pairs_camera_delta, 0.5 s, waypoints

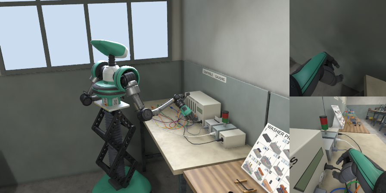R 402 179 1939, 63 73 27, 10 27 -96, 13, tips 14 28 124, 15 67 125, 7 44 70, -10 41 63, -21 40 57. L -238 11 2505, 41 61 67, 78 13 -61, 13, tips 15 -27 125, 15 -66 125, 6 -43 74, -10 -40 66, -22 -39 60. Base. Camera 850, -5 -95 -30

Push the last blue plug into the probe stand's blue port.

R: position x=-71 y=-36 z=+11 rotation rx=-0.1 ry=+0.0 rz=+0.1 grip=+1 thumb thumb_x=+1 thumb_y=+0 thumb_z=+0 index index_x=+0 index_y=+0 index_z=+0 middle middle_x=+0 middle_y=+0 middle_z=+4 ring ring_x=+0 ring_y=+0 ring_z=+4 little little_x=+0 little_y=+0 little_z=+2 | L: position x=+0 y=+0 z=+0 grip=+1 thumb thumb_x=+0 thumb_y=+0 thumb_z=+0 index index_x=+0 index_y=+0 index_z=+0 middle middle_x=+0 middle_y=+0 middle_z=+0 ring ring_x=+0 ring_y=+0 ring_z=+0 little little_x=+0 little_y=+0 little_z=+0 | base forward=+0 left=+0 turn_left=+0.0
